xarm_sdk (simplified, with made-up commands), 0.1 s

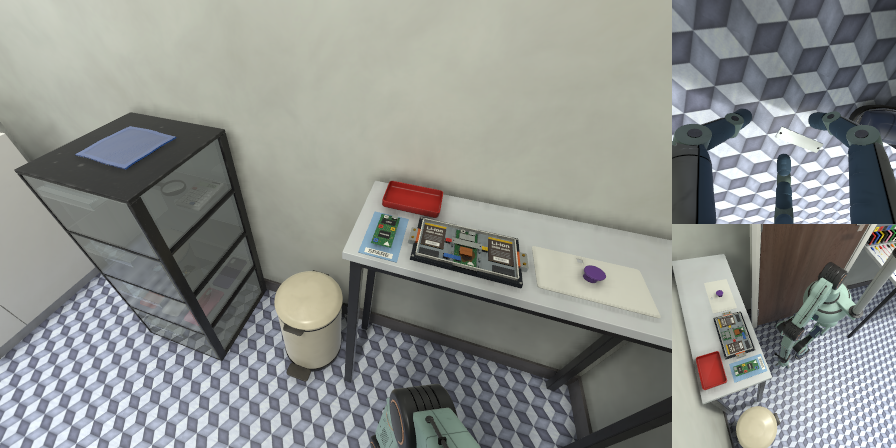R 248 95 102, -15 -1 -99, -93 33 14, 68, tips 0 -49 147, 35 20 147, -32 18 147. Base. Camera 86 217 1330, 73 6 -68, 8 -100 0
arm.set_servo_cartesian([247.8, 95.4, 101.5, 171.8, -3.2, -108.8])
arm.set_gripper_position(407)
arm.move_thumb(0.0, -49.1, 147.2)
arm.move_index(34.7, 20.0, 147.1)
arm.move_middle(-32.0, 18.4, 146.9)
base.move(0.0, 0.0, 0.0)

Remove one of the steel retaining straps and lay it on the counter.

arm.set_gripper_position(274)
arm.move_thumb(0.0, -37.5, 146.7)
arm.move_index(23.6, 13.5, 146.6)
arm.move_middle(-21.0, 12.4, 146.4)
base.move(0.2, 0.0, 0.0)
